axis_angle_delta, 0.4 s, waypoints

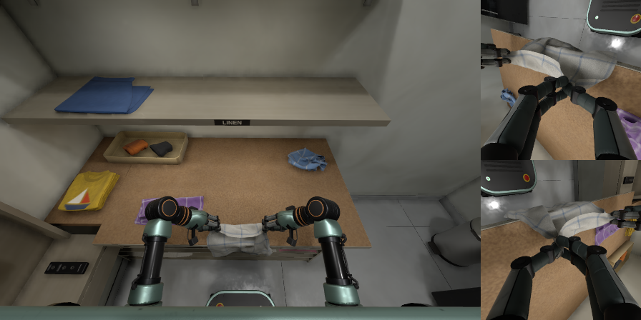R 372 -98 911, 7 60 -80, 9 79 60, 0, tips 0 -7 145, 12 1 145, -12 4 146. L 374 88 911, 8 -59 -80, -11 79 -60, 0, tips 0 11 143, 12 3 144, -12 4 144. Base. Head 0 50. Camera 128 0 1593, 64 0 -77, 0 -100 0

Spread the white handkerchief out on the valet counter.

right position: 3.2 0.0 -1.3; rotation: -1.00 0.06 0.00 3.1; thumb: 0.0 2.5 -1.5; index: 0.0 -1.6 -0.9; middle: 0.0 -1.9 -1.0
left position: 3.1 0.0 -1.3; rotation: 0.99 0.15 -0.03 3.2; thumb: 0.0 -1.9 -1.0; index: 0.0 1.3 -0.8; middle: 0.0 1.4 -0.9
base: 0.0 0.0 0.0
